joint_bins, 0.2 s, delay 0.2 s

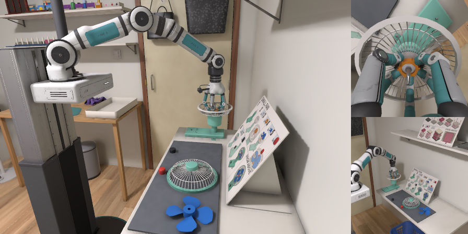R joints -24 62 61 0 56 -50, 696 283 1050, 1 0 -100, 27 96 0, 37, tips 0 -32 146, 25 -6 145, 14 19 146, -13 20 146, -26 -7 146. Torso joints 900. Base. Camera 682 -852 1405, -17 93 -33, 99 16 -3

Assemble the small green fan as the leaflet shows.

128 128 128 128 128 207 35 128 128 128 128 128 128 128 128 127 127 127 128 128 128 128 128 128 128 128
